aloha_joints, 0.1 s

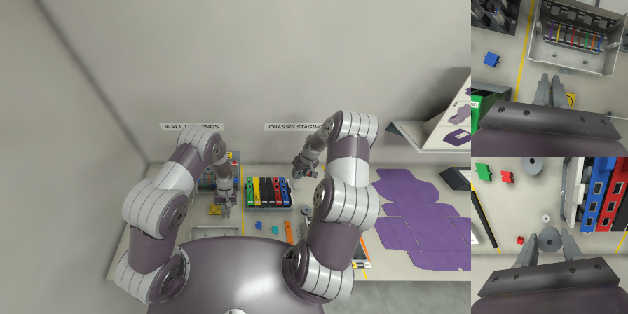R joints 17 40 19 90 -1 31 -26, 472 -316 137, 0 -1 -100, -17 99 -1, 46. L joints -24 37 36 93 17 39 10, 291 41 85, -43 -1 -90, -3 100 1, 9. Torso joints 796. Base. Head 0 52. Camera 19 -1 846, 62 0 -78, 0 -100 0
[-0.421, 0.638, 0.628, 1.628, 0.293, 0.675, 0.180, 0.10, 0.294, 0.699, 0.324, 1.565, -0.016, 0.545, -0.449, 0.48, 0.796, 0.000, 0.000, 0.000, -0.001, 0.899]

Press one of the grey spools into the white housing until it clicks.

[-0.421, 0.637, 0.628, 1.629, 0.294, 0.674, 0.179, 0.10, 0.201, 0.573, 0.355, 1.692, -0.014, 0.524, -0.309, 0.38, 0.796, 0.000, 0.000, 0.000, -0.001, 0.899]
